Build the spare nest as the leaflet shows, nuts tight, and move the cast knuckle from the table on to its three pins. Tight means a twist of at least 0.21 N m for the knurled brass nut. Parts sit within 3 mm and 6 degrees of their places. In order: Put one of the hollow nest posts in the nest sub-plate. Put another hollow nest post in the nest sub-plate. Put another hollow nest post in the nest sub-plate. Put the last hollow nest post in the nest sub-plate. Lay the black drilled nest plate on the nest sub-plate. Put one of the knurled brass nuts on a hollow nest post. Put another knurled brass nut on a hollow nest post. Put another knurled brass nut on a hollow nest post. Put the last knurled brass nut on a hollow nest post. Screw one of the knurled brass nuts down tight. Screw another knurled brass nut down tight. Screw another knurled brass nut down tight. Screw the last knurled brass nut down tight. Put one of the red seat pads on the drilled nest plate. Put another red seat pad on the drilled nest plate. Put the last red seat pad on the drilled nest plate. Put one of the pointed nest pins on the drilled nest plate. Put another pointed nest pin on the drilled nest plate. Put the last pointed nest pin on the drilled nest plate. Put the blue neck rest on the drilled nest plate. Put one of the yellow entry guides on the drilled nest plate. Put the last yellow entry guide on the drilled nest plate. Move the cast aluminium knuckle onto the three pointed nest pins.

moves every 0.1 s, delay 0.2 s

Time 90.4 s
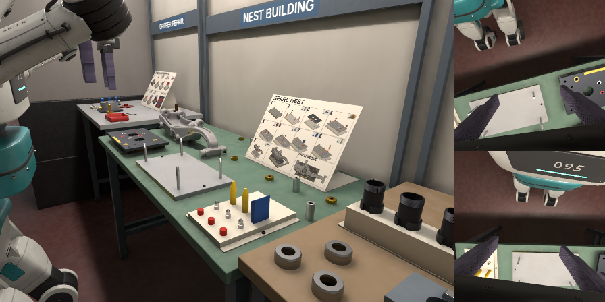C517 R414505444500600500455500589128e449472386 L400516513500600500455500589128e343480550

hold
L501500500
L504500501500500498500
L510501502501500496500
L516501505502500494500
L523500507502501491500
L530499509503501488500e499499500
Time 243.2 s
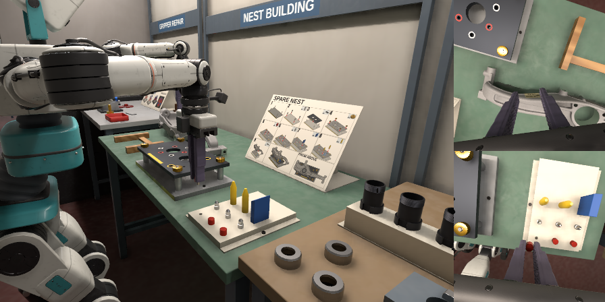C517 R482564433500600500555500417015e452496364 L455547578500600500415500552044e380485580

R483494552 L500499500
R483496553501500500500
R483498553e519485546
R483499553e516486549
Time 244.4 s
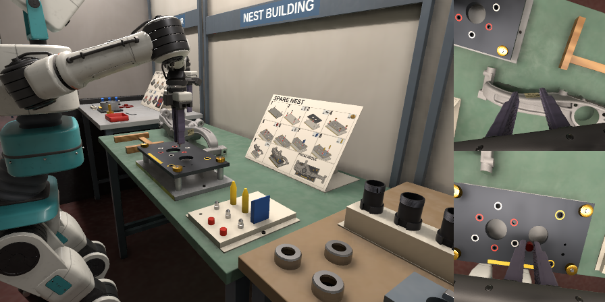C517 R458561504500600499555499417015e468482428 L455547578500600500415500552044e380485580

R484503552
R485506549
R490513534
R495519517
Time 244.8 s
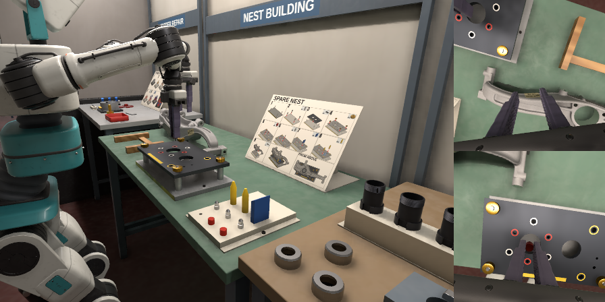C517 R452562524500600499555499417015e462485451 L455547578500600500415500552044e380485580

R500514505
hold
R501500500
hold
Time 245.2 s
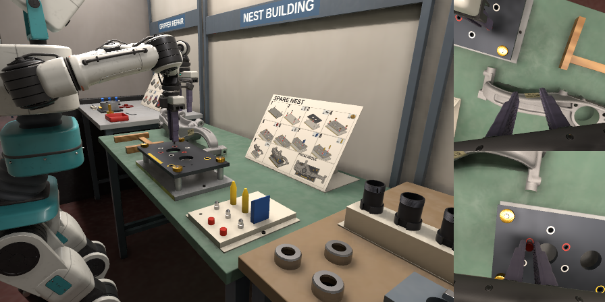C517 R451567528500600500555500417015e460488455 L455547578500600500415500552044e380485580

hold
R500503499
R500506499
R500508500
R500509500
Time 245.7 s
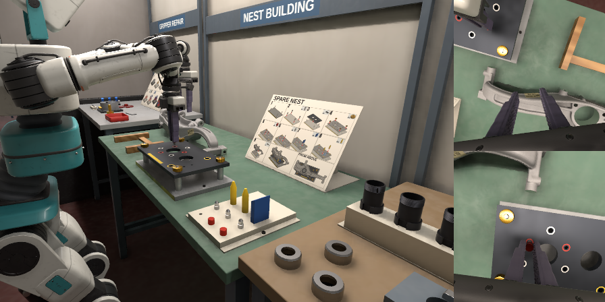C517 R451569528500600500555500417015e461489455 L455547578500600500415500552044e380485580

R500509500
R500508500
R500505500
hold
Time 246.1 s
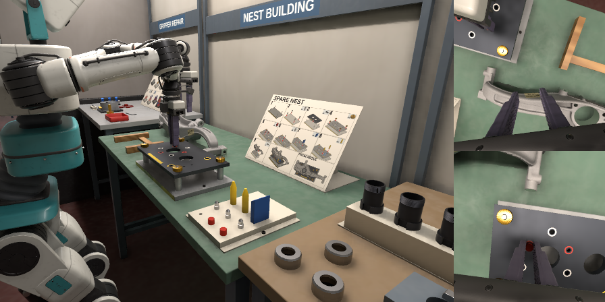C517 R451573528500600500555500417015e461491455 L455547578500600500415500552044e380485580

hold
R500502500500500500515
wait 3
R500501500
hold
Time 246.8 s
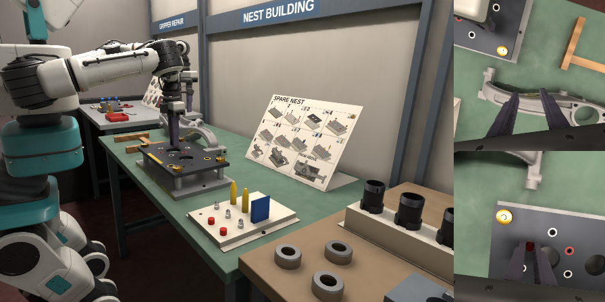C517 R451573528500600500555500417030e461491455 L455547578500600500415500552044e380485580

R500492498500500500506
R502479495
R506476483e505481482
R513485464e513484465
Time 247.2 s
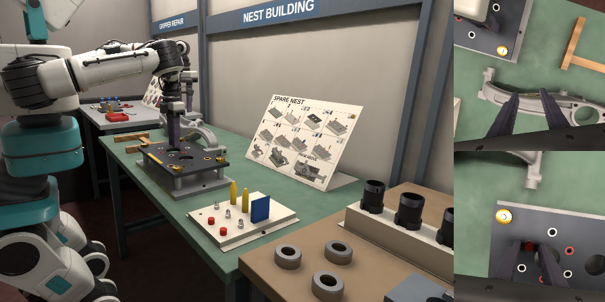C517 R451571528500600500555500416036e461489454 L455547578500600500415500552044e380485580

R518494450
R519497447
R518498447
R519499447
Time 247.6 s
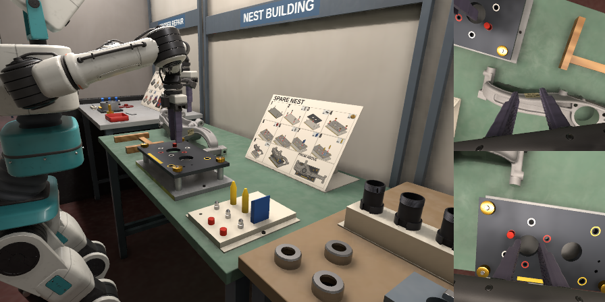C517 R457565511500600501555500416036e468484435 L455547578500600500415500552044e380485580

R519500447
R519501447
R519500447
R518500447e493503449
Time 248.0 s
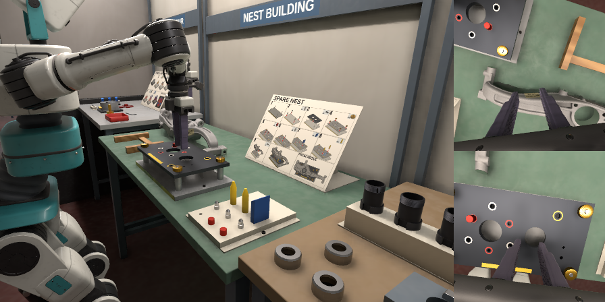C517 R466564486500600501555501417036e470484411 L455547578500600500415500552044e380485580

R518500448e489503450
R518500448
R518501447
R519501447
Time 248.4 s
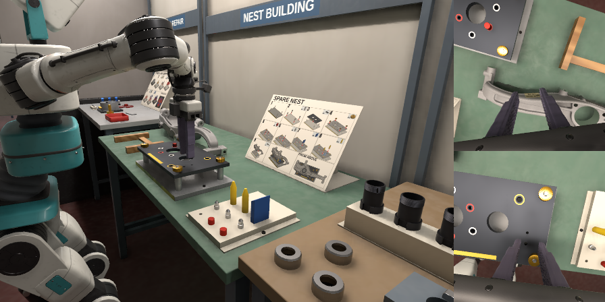C517 R473564465500600501555501417036e466487388 L455547578500600500415500552044e380485580

R519501448
R519502448
R518504448
R519505448
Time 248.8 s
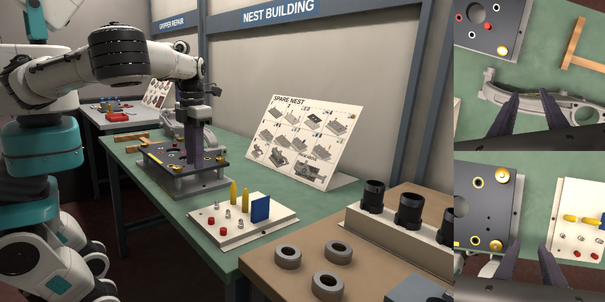C517 R481565442500600501555501417036e456494369 L455547578500600500415500552044e380485580

R519509449
R518514450
R514525460
R508538477
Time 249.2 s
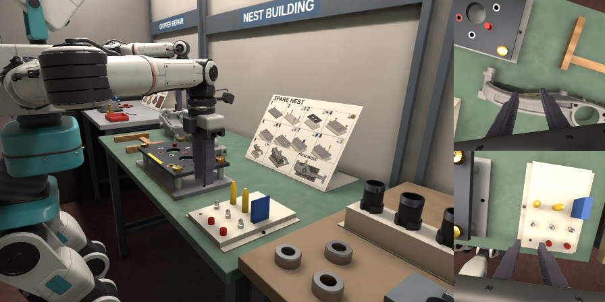C517 R490568420500600501555501417036e446501357 L455547578500600500415500552044e380485580

R503542491
R501536497
R500523500
R500510500
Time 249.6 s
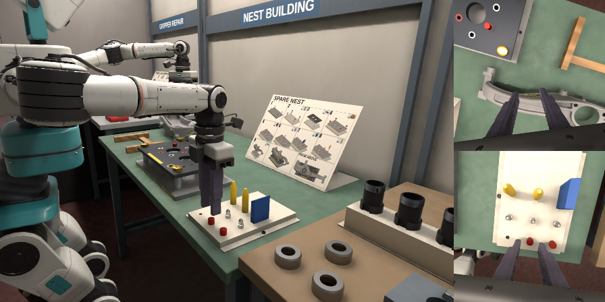C517 R493583411499600500555500417036e444504355 L455547578500600500415500552044e380485580

hold
hold
hold
R500499501500500500463
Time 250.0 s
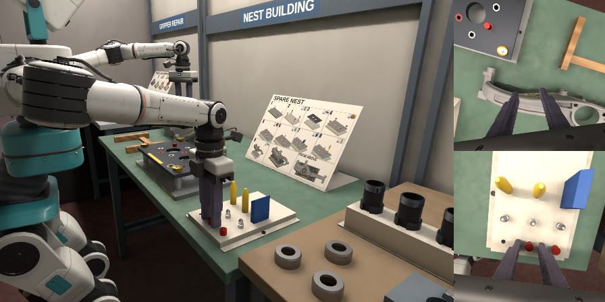C517 R493588411500600500555500417036e444504356 L455547578500600500415500552044e380485580

hold
hold
hold
hold
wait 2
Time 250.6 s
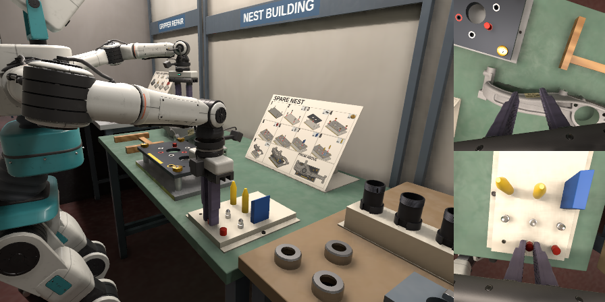C517 R493588411500600500555500417015e444504356 L455547578500600500415500552044e380485580

hold
R500492500
R500477500
R499464504
R496458512e503491503
R492464525e510487510
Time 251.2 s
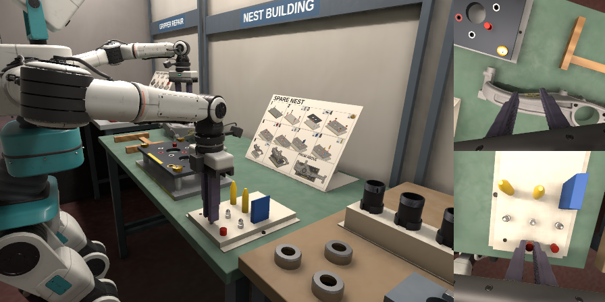C517 R493581411500600500555500417015e443503355 L455547578500600500415500552044e380485580

R488477539e519484518
R486487548
R485492552
R484496552
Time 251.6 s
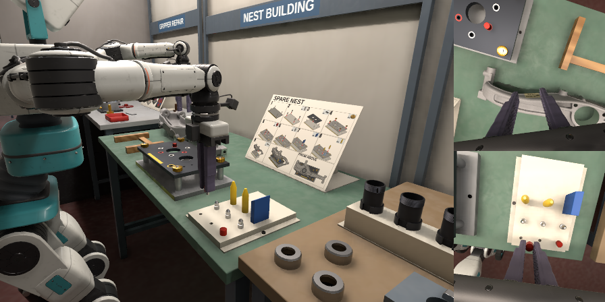C517 R489568424500600500555499417015e451497362 L455547578500600500415500552044e380485580

R484497552
R485498552e522484538
R485499552e520484542
R485499552
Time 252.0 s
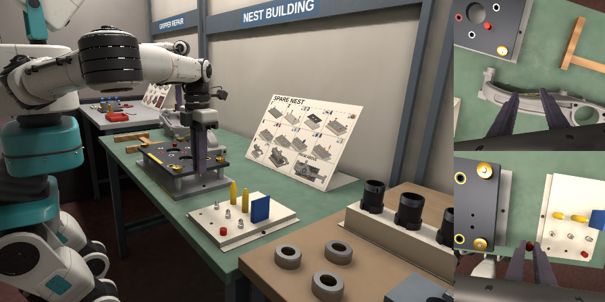C517 R482566447500600499555499417015e462490378 L455547578500600500415500552044e380485580

R484500551
R484500551
R485500552
R485500552e506493550
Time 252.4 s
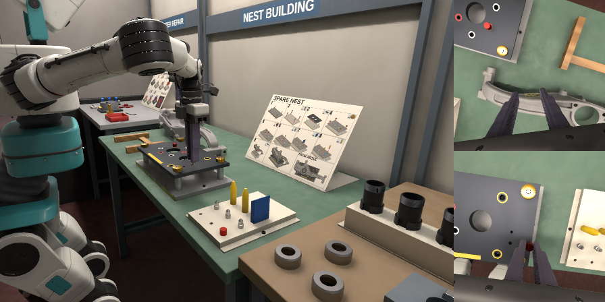C517 R475565469500600499555499416015e469486399 L455547578500600500415500552044e380485580

R484500552
R485499551
R485500551
R487502544
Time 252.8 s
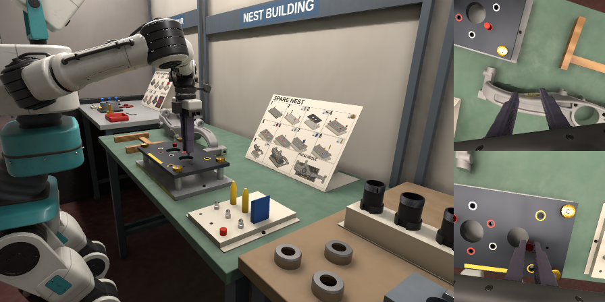C517 R468566492500600499555499417015e470484422 L455547578500600500415500552044e380485580

R490506533
R494506520
hold
hold
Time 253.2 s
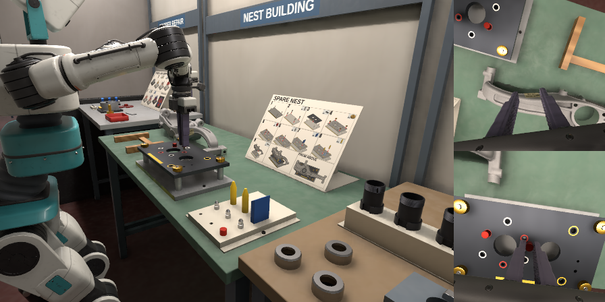C517 R462567510500600499555500417015e468486436 L455547578500600500415500552044e380485580

hold
hold
hold
hold
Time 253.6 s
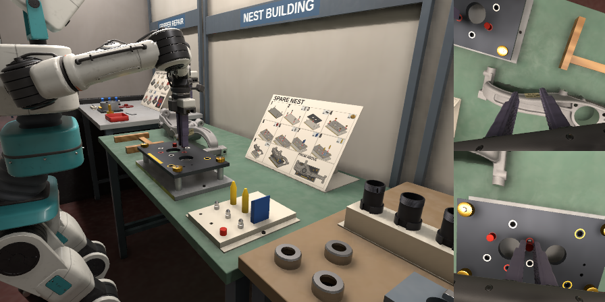C517 R462567510500600500555500417015e468486436 L455547578500600500415500552044e380485580

R501501500
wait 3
R500503500
R500507500
R500509500
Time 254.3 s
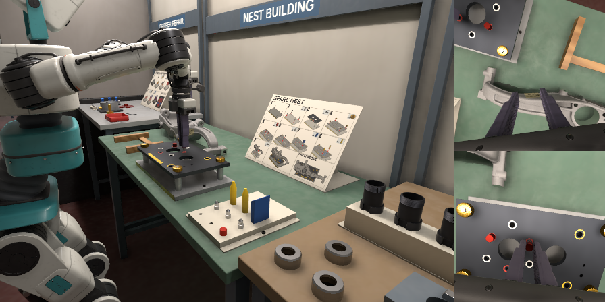C517 R463568510500600500555500417015e468486436 L455547578500600500415500552044e380485580

R499509500
R499509500
R500508500
R500505500
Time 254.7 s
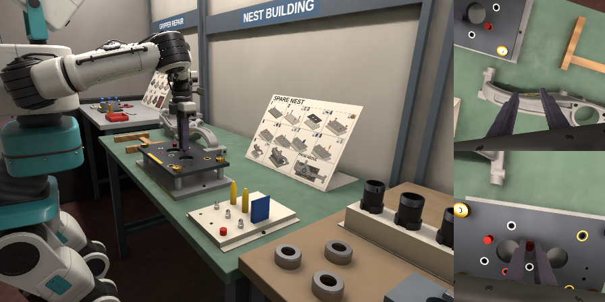C517 R462572510500600500555500417015e468488437 L455547578500600500415500552044e380485580

hold
hold
R500500500
hold
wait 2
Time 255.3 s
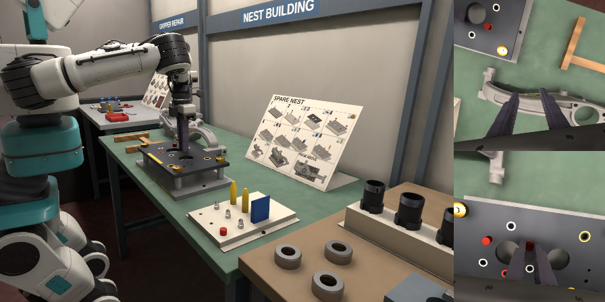C517 R462573510500600500555500417015e468489437 L455547578500600500415500552044e380485580

R500500500500500500515
hold
hold
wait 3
R501496499500500500506
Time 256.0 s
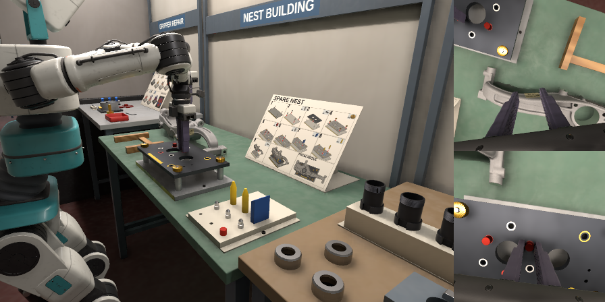C517 R462573510500600500555500417030e468489437 L455547578500600500415500552044e380485580

R502485497
R504478488
R509484470
R515493455
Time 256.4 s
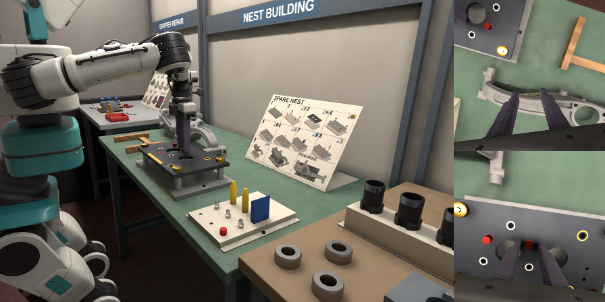C517 R463568509500600500555500417036e468486434 L455547578500600500415500552044e380485580

R517497450
R517498450
R517499450
R517500450e494500451
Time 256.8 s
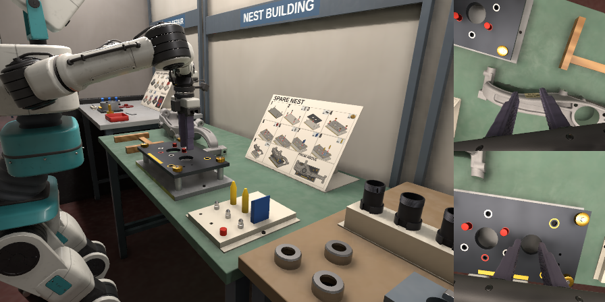C517 R469565490500600501555500417036e470485413 L455547578500600500415500552044e380485580

R517500450
R516499450
R517500450
R517500450
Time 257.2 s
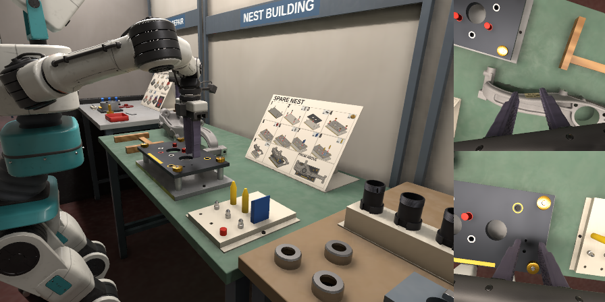C517 R477565468500600501555501417036e467487391 L455547578500600500415500552044e380485580

R517500450
R517500450
R517501450
R517502450
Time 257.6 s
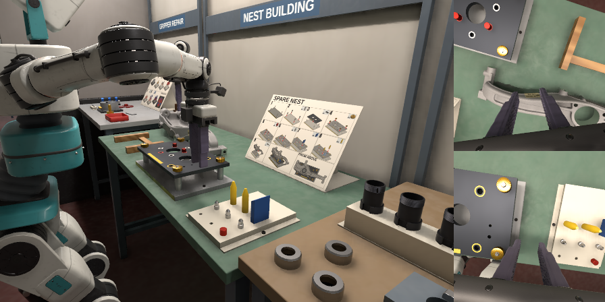C517 R485565446500600501555501417036e459493373 L455547578500600500415500552044e380485580

R517502450
R517503450
R517505450
R516509451
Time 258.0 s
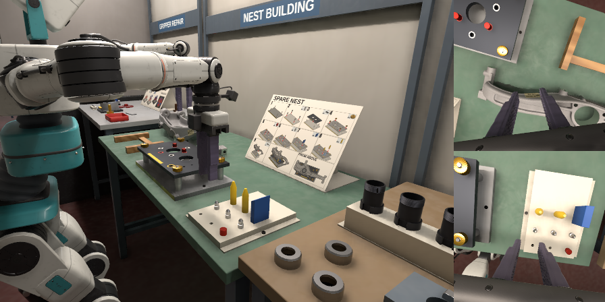C517 R493566422500600501555501417036e449499360 L455547578500600500415500552044e380485580

R516514453
R513523461
R508536477
R503541491
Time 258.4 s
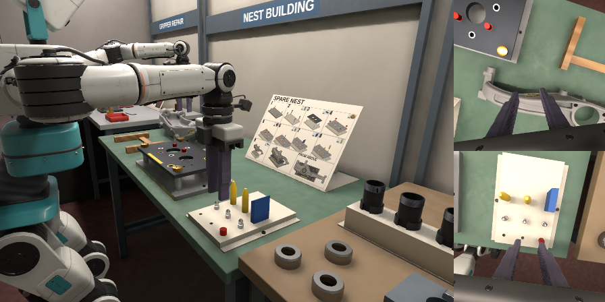C517 R499570403500600501555501417036e442503354 L455547578500600500415500552044e380485580

R501536498
R500524500
R500511500
R500503500
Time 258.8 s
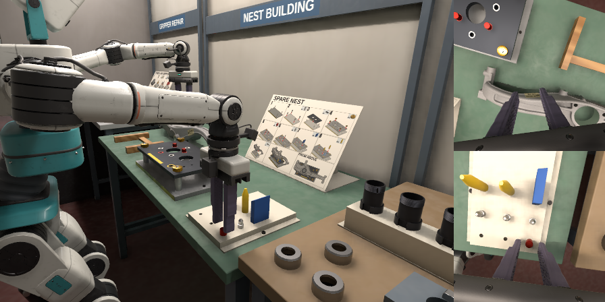C517 R500586399499600500555500417036e443505354 L455547578500600500415500552044e380485580

hold
hold
R500500501500500500463
hold
hold
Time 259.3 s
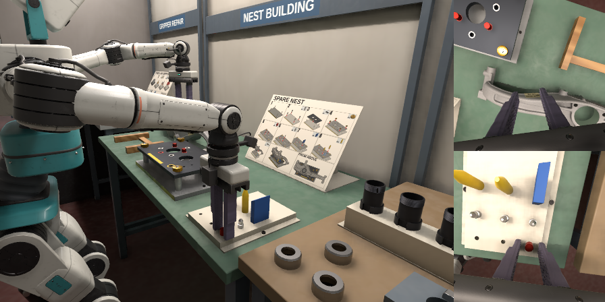C517 R500588399500600500555500417036e443505354 L455547578500600500415500552044e380485580

hold
hold
hold
R500493500
R500478500
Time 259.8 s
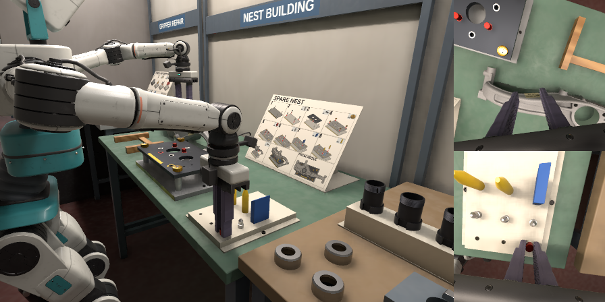C517 R500588399500600500555500417015e443505354 L455547578500600500415500552044e380485580

R499464501
R497454504
R493454513
R485465529
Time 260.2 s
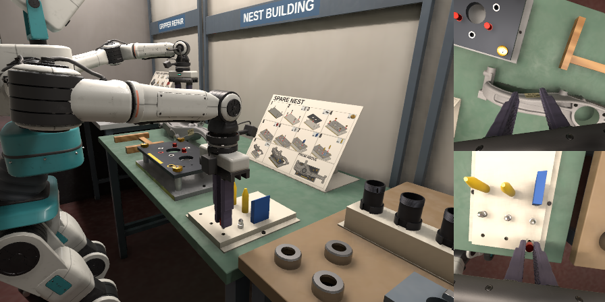C517 R500577400500600500555500417015e441504353 L455547578500600500415500552044e380485580

R478478542
R475487547
R474492548
R473495549e519488519
